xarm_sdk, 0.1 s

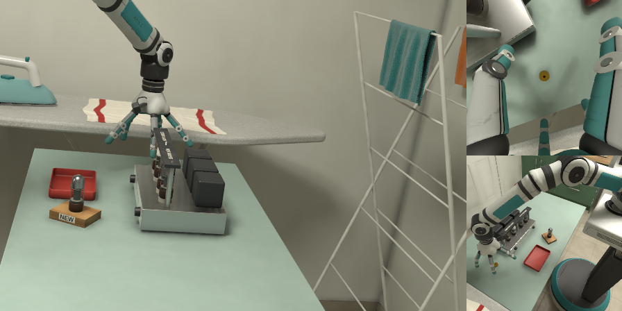R 510 520 86, 0 0 -100, -23 97 0, 154, tips 0 -86 148, 111 -36 130, 49 68 148, -50 68 148, -113 -36 129. Camera 481 -1260 603, 15 95 -28, 98 -11 14
arm.set_servo_cartesian([510.4, 520.1, 85.8, -180.0, -0.2, -166.5])
arm.set_gripper_position(826)
arm.move_thumb(0.0, -85.5, 148.1)
arm.move_index(111.3, -36.1, 130.2)
arm.move_middle(49.4, 68.2, 148.4)
arm.move_ring(-49.9, 68.4, 148.3)
arm.move_little(-112.9, -36.2, 128.9)

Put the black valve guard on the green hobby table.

arm.set_servo_cartesian([510.5, 520.1, 85.7, -180.0, -0.2, -166.5])
arm.set_gripper_position(850)
arm.move_thumb(0.0, -90.0, 146.7)
arm.move_index(112.3, -36.5, 129.6)
arm.move_middle(52.7, 72.9, 146.4)
arm.move_ring(-53.1, 72.7, 146.5)
arm.move_little(-113.0, -36.2, 128.8)
